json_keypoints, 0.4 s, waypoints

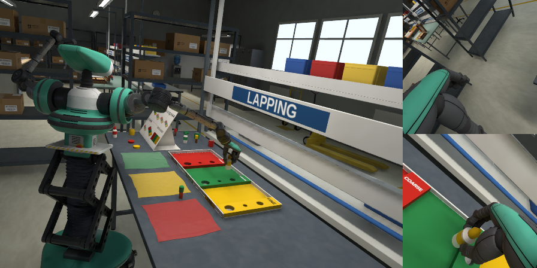R 20 -803 952, 2 1 -100, 58 -81 0, 23, tips 15 27 125, 24 65 126, 6 63 125, -10 43 56, -22 42 51. L 438 320 1311, 0 0 -100, -100 0 0, 96, tips 15 12 123, 21 -106 124, 4 -106 125, -13 -107 122, -28 -104 102. Base. Camera -1391 -711 1491, 96 5 -27, 8 -99 11
{"right": {"points": [18.2, -804.5, 1072.2, 7.9, -786.0, 952.2, 32.7, -820.7, 952.3], "thumb": [14.9, 26.5, 124.6], "index": [23.9, 65.2, 125.8], "middle": [6.5, 63.1, 125.1], "ring": [-9.8, 42.6, 55.8], "little": [-21.9, 41.7, 51.0]}, "left": {"points": [437.5, 319.7, 1431.1, 379.9, 319.6, 1311.0, 495.9, 319.5, 1311.3], "thumb": [15.0, 12.0, 123.1], "index": [21.1, -105.7, 124.2], "middle": [4.0, -106.2, 125.3], "ring": [-12.6, -106.9, 121.5], "little": [-28.1, -104.4, 102.2]}, "base": [0.0, 0.0, 0.000]}

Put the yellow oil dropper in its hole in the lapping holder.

{"right": {"points": [-10.3, -822.0, 1071.5, -16.1, -808.9, 951.6, -2.2, -833.5, 951.5], "thumb": [16.6, 39.4, 121.6], "index": [22.7, 58.4, 123.7], "middle": [6.3, 58.2, 123.2], "ring": [-10.0, 42.5, 55.8], "little": [-21.5, 41.7, 51.0]}, "left": {"points": [437.9, 319.8, 1431.1, 380.3, 319.6, 1311.0, 496.3, 319.6, 1311.3]}, "base": [0.0, 0.1, 0.000]}
